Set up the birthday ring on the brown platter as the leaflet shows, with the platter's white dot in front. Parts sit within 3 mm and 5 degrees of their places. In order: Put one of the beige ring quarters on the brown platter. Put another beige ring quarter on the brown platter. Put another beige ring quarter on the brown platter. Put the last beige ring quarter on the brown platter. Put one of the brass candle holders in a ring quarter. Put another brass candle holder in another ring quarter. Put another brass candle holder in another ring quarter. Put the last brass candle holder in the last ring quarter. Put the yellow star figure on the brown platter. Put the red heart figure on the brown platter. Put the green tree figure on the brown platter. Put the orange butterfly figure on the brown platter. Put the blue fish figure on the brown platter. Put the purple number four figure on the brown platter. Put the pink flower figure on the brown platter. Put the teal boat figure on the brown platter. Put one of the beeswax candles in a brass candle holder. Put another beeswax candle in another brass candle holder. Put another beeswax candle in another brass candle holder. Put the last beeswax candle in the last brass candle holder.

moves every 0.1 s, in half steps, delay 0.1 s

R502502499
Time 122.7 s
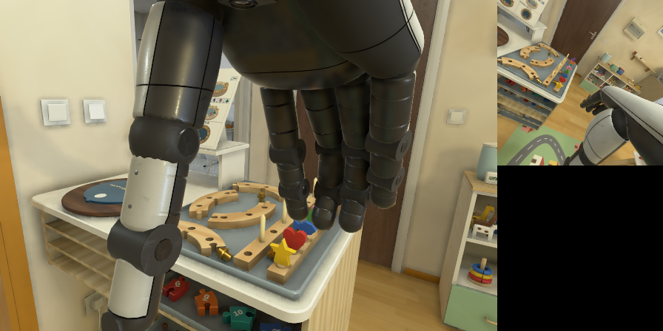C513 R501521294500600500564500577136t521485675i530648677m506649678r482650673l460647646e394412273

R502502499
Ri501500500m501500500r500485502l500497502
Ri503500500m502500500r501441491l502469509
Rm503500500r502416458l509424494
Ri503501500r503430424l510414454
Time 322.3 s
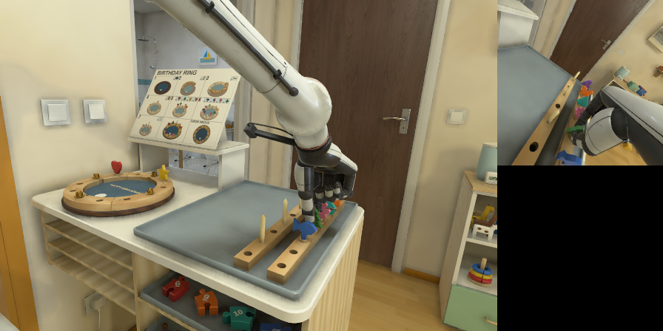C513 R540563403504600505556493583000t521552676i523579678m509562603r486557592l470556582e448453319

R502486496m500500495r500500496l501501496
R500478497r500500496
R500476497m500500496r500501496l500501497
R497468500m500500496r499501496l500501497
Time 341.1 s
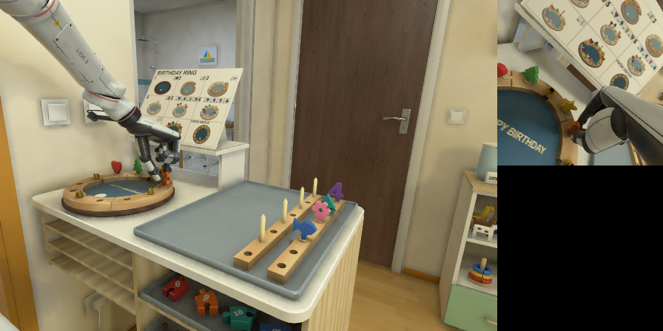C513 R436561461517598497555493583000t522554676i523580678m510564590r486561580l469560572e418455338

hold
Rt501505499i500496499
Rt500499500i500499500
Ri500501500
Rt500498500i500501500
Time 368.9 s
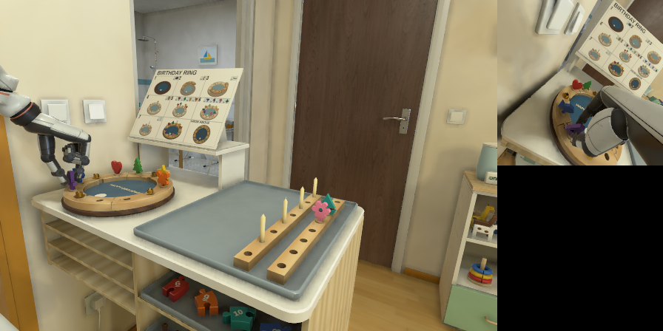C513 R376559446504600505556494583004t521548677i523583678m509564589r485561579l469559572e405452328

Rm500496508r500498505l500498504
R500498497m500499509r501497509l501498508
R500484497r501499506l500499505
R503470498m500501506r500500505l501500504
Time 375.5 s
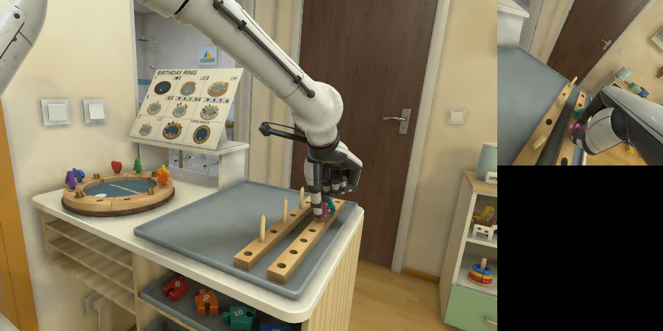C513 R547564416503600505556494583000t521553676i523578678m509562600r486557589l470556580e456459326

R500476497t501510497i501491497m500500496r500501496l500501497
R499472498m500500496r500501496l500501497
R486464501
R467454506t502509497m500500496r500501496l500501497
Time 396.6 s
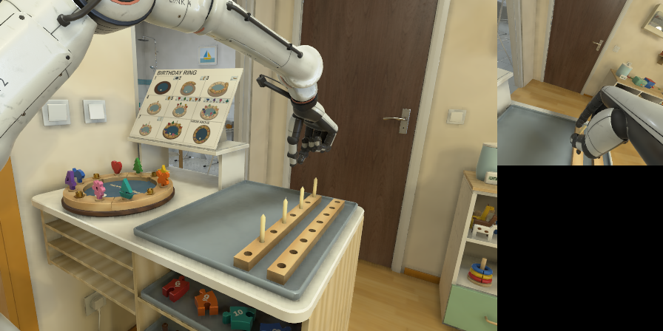C513 R544543457485597519570497572005t521548676i522585678m509562606r486557594l470555585e465473345

R563530512506504501500
R535534507
R512522503
R503508500502502499500
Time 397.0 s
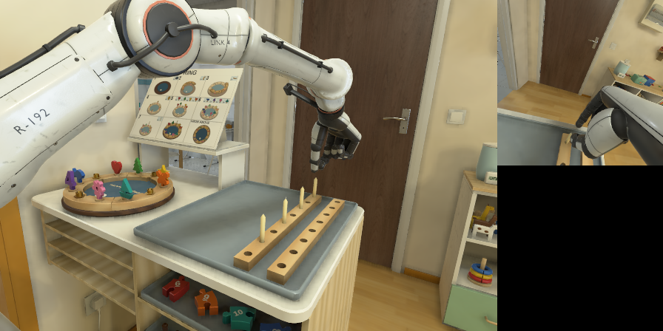C513 R556549459484597521571496571005t521548676i522585678m509562606r486557594l470555585e471481348

R499502498
hold
hold
hold
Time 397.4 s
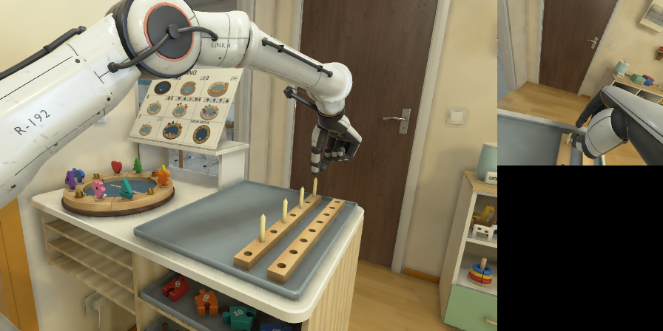C513 R556549459485596521571496570005t521548676i522585678m509562606r486557594l470555585e471481348

R495518504
R491536509
R495548506
R500546500
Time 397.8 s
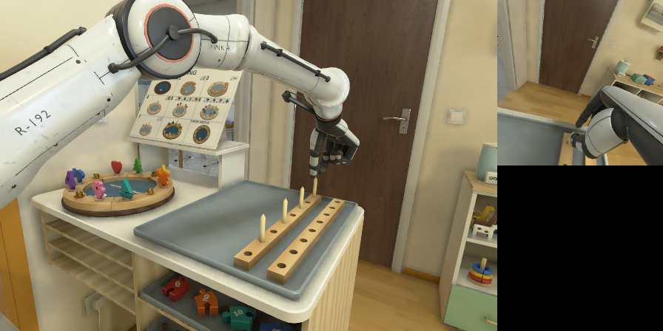C513 R555553461485597521571496570005t521548676i522585678m509562606r486557594l470555585e471481349

R500542497
R500534497
R500522497
hold
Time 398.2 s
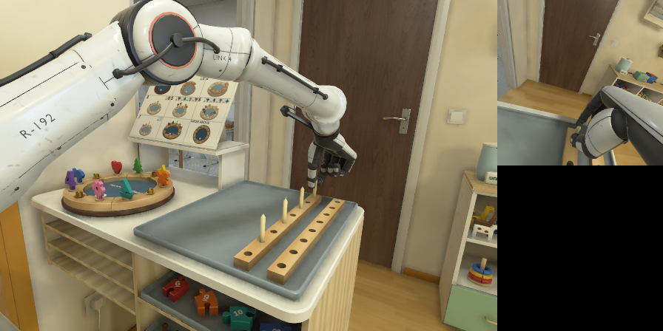C513 R554562461485597521571496570005t521548676i522585678m509562606r486557594l470555585e472483350

R500502497
hold
Rt500501501i500497500
Rt500503500i500495500
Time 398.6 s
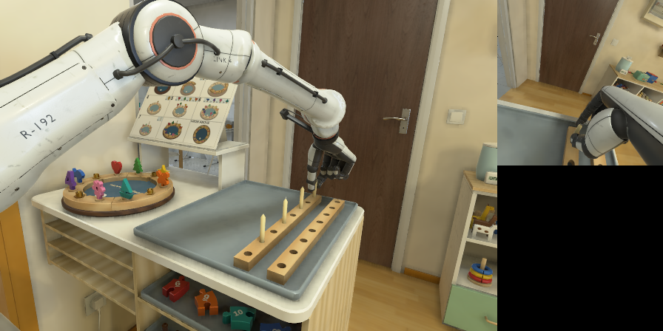C513 R554563461485596522571495570005t521548676i522585678m509562606r486557594l470555585e472483350

Rt500504500i501495500
Rt500505500i501494500
Rt500504500i501495500
Rt500500499i500498500
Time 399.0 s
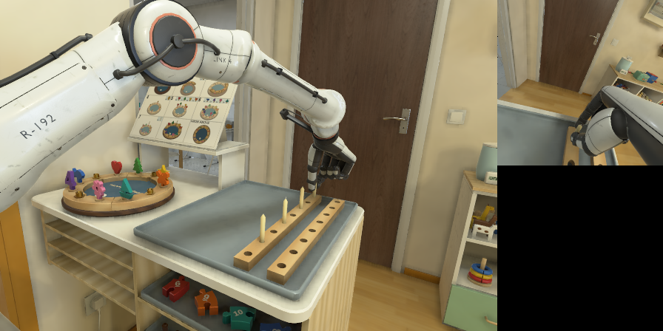C513 R554563461485597522571495570000t521551677i523580679m509562606r486557594l470555585e472483350

Rt501504498i501495498m500500498r500500498l500501498
Rt501507498i501493497m500499495r500500496l501500496
R502498499t501508498r500500496l501501496
R502490499m500500495r500500496l501501496
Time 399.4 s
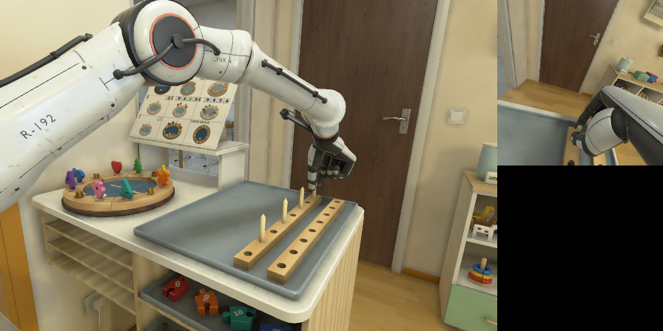C513 R554563461485597521571495570000t521551676i523578678m509562604r486557592l470556583e472483350

R500480497m500500495r500500496l501501496
R500472497i501493498r500500496
R498468497m500500496r499501496l500501497
R486460495500502500500m500500496r499501496l500501497
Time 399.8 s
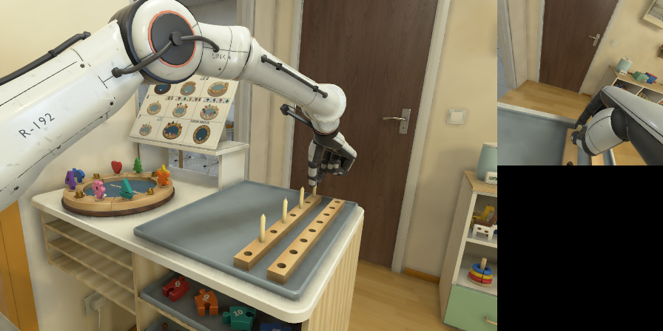C513 R554559461485596522571495570000t521552676i523578678m509562597r486557586l470557578e471482349

R468452493500506500500
R438454493500510500500m500500496r500501496l500501497
R414466490498512501500
R407478491498512501500m500501497r500502498l500501498
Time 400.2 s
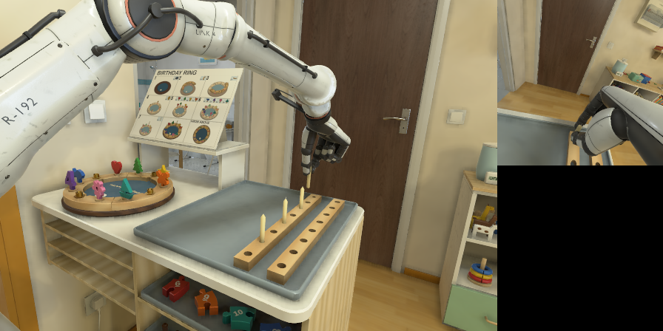C513 R544549460486596523575495566000t521552676i523578678m509562592r486558581l469558574e460470344

R411486490498512501500
R425492492498510501500m500502498r499502499l500501499
R429494494498508501500
R419496494498510501500
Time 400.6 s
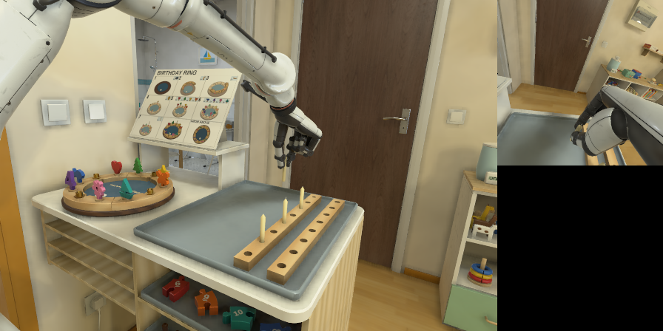C513 R526545459489596524581495558000t521552676i523578678m509564590r486560580l469560573e448461339

R402494494498512501500
R395490494498514501500
R394490497498516501500
R394492500498516501500
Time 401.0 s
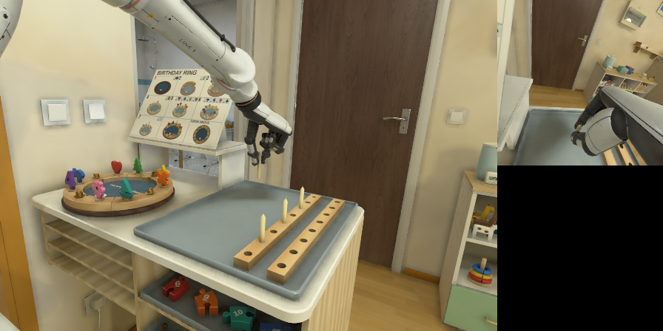C513 R508544458491596525586495551000t521552676i523578678m509564590r485560580l469560572e439455334

R395492502498514501500
R395492504497514502500
R397492508497516502500
R393492513498516501500
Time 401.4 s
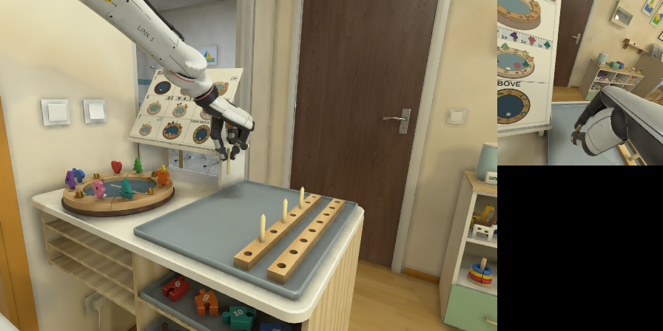C513 R485541459494596526591495540000t521552676i523578678m509564590r485560580l469560572e429452330

R395492514498516501500
R397492518500516503500
R398492522500516503500
R398492527497516502500
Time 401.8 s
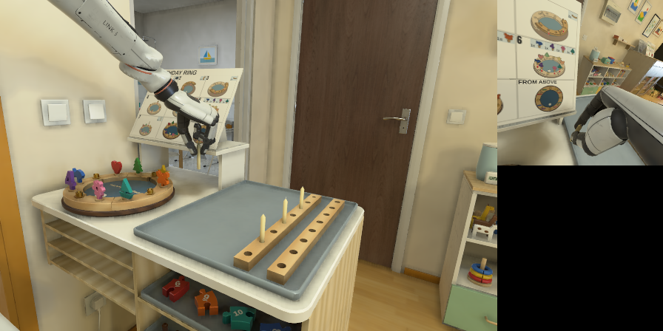C513 R459539464498596527596495526000t521552676i523578678m509564590r485560580l469560572e421452333

R404492527497516502500
R423494523500514503500
R441496521500510503500
R437498526498510501500
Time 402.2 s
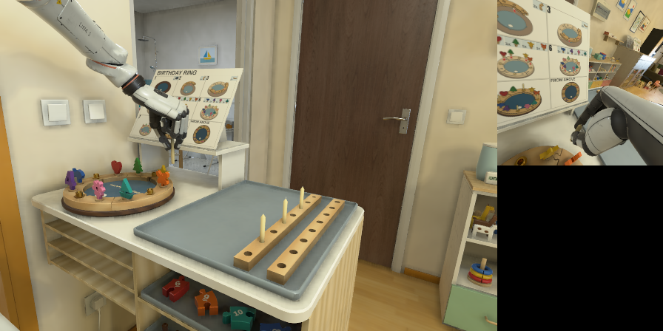C513 R442537469501596527599495515000t521552676i523578678m509564589r485560580l469560572e417455339

R426502534498512501500
R423512543498514501500
R430524550501514502500
R452542557501512502500
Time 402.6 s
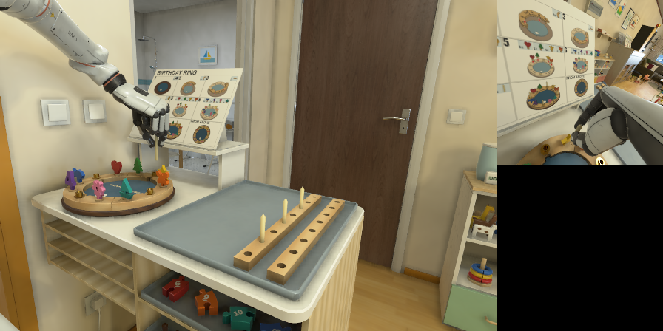C513 R427537477503597526600495506000t521552676i523578678m509564589r485560580l469560572e411462351

R477554556501508502500
R498550538
R507538520501500502500
R506518505
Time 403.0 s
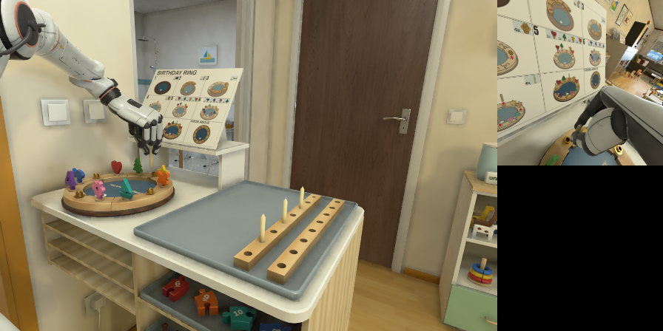C513 R420547488505597525600495499000t521552676i523578678m509564589r485560580l469560572e406475365

hold
R502500496
hold
hold
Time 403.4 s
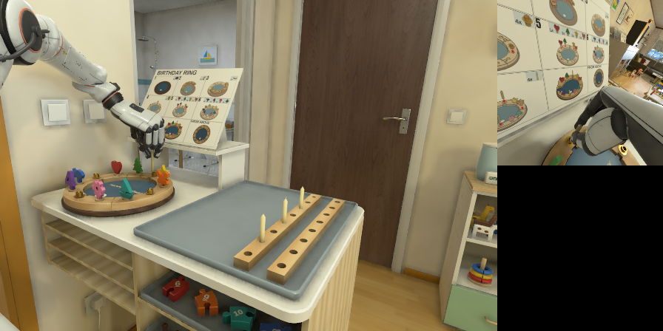C513 R420549489504597526600496499000t521552676i523578678m509564589r485560580l469560572e407476366

hold
hold
R502498496
hold
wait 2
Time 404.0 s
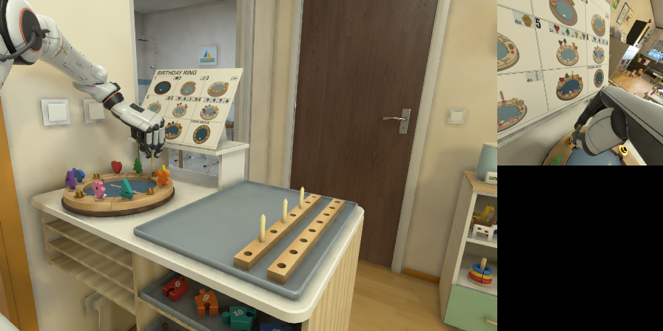C513 R421549489504597526600496499000t521552676i523578678m509564589r485560580l469560572e407476366

R502502496
R502506496
R503510498
R500512497
R500510497
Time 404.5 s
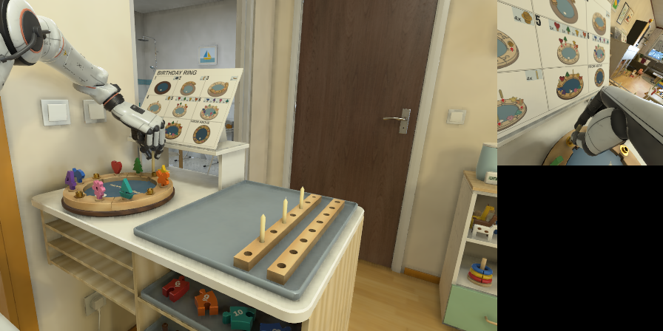C513 R421551490504597526600496499000t521552676i523578678m509564589r485560580l469560572e407476366

R501510494
R502512496
R502512496
R502512496
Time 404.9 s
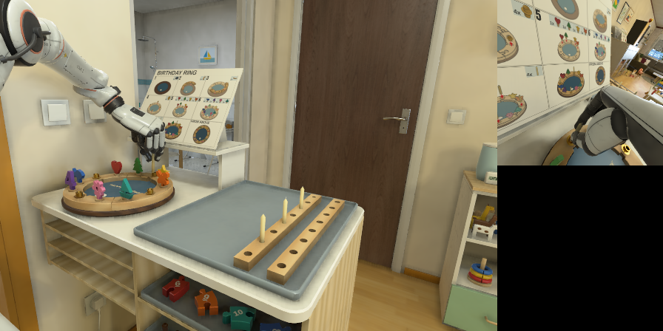C513 R421552490504596526600496499000t521552676i523578678m509564589r485560580l469560572e407476366

R501512494
R500512497
R500512497
R502510496
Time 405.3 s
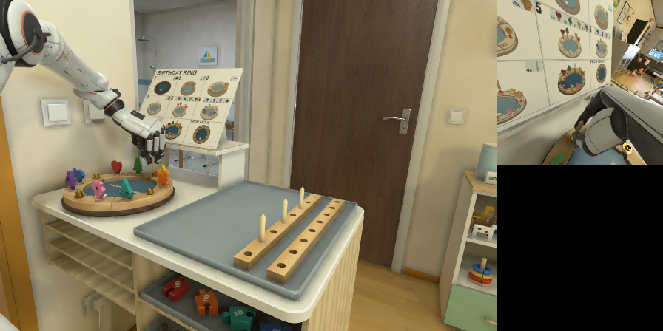C513 R421555490504597526600496499000t521552676i523578678m509564589r485560580l469560572e407477367

hold
hold
hold
Rt501505499i500495499
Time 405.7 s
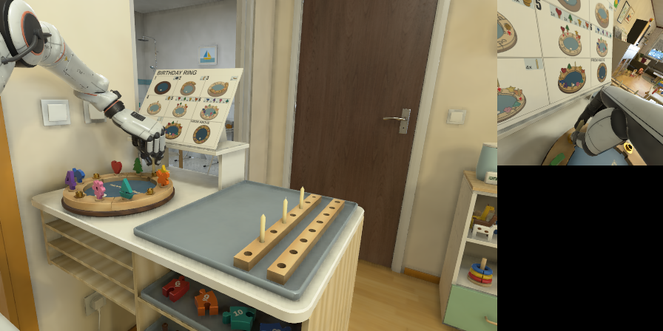C513 R421556489504597526600496499000t521552676i523578678m509564589r485560580l469560572e407477367

Rt500502500i500498500
Rt500499500i500500499
Ri500501499
Rt500498499i500502499
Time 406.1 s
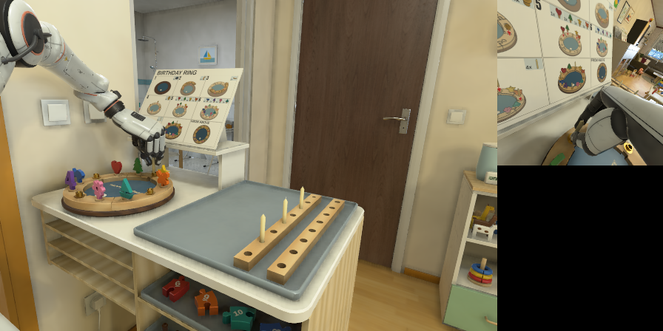C513 R421556489504597526600496499000t521550677i523579678m509564589r485560580l469560572e407477367

Ri500503500
Rt500496500i499504500
Rt500497500i499505500m500499502r500499502l500499502
R500498497t500499500m500501505r501496504l500500504
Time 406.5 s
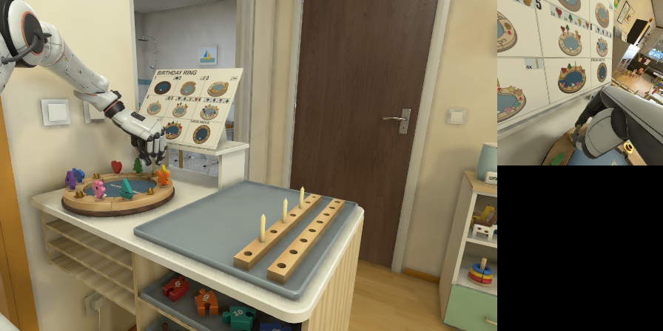C513 R421556489504597526600496499004t521548676i523582678m509564589r485560580l469560572e407477367

R500482497m500498509r500498508l501498505
R501466494t501501501m499499505r500499506l502497508
R501452494m499498509r500500504l501497506
R504448495m499499507r500500503l500499502
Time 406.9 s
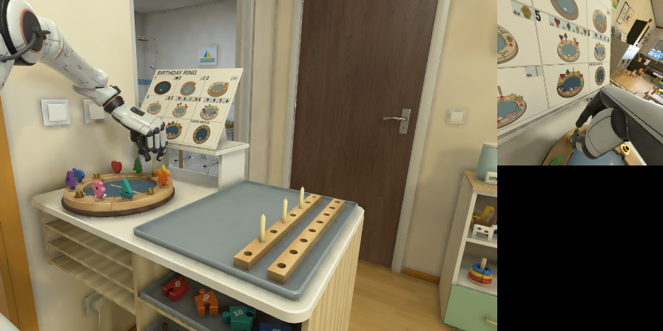C513 R421549489504596526600496499005t521548677i522586678m509562598r486557588l470556581e407476366

R513444493500498500500m500500507r500500503l500500503
R527444486499494498500r500500503
R553452474497488500500r500500503
R576458465496482501500r500500503l501499501
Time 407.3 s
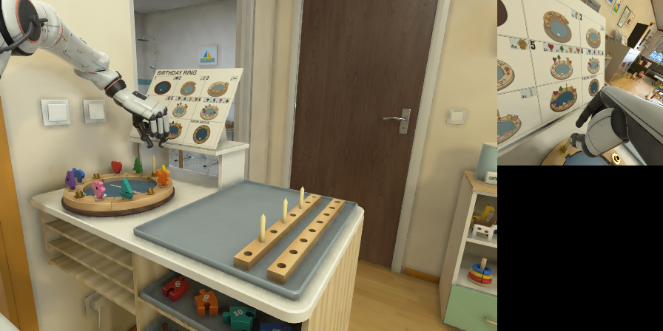C513 R425538488504597525600495502005t522548677i522585678m509562605r486557591l469556584e408473363

R591470459494478499500
R594480457494478499500
R594488457494478499500
R594492457496478498500
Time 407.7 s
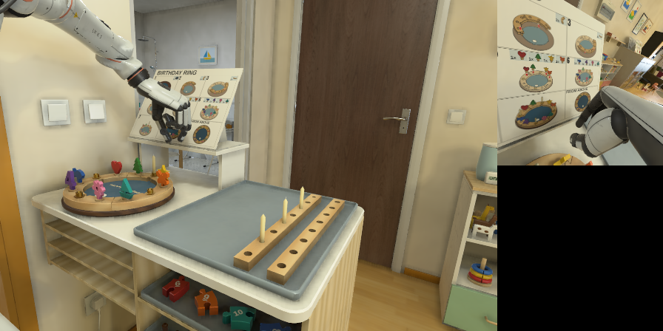C513 R444533479500598521598496519005t522548677i522585678m509562605r486557594l470555584e417462351

R596498455496478498500
R596500455495478496500
R594502457495478496500
R594502457495478496500
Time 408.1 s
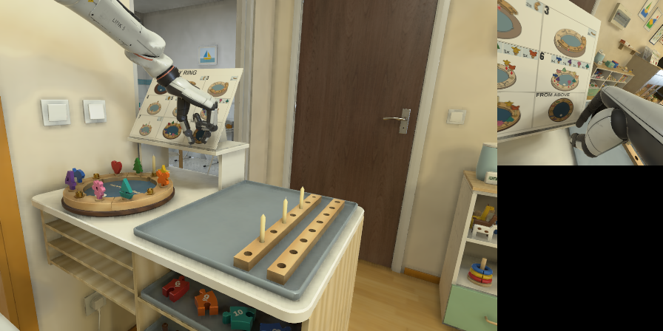C513 R467532469498599516592496539005t522548677i522585678m509562605r486557594l470555584e425455338

R596502455495478496500
R596502455495478496500
R596502455496478498500
R594502457498478497500
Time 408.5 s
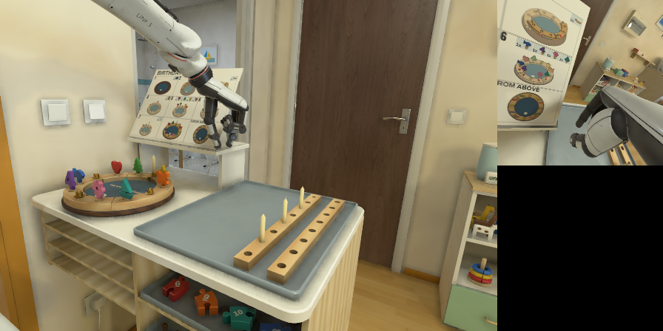C513 R486533461497599512585496553005t522548677i522585678m509562605r486557594l470555584e430454334

R594502457496478495500
R594502457496478495500
R594504457496478495500
R594506457496478495500
